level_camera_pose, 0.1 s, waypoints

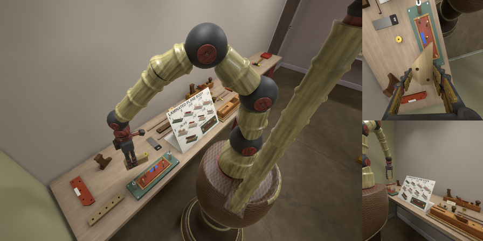R -239 718 463, -2 100 0, 52 1 -85, 53. Base. Camera 914, 1 69 72, 100 -2 0
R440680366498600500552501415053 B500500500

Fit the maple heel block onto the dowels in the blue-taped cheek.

R453691362499600499572500431044
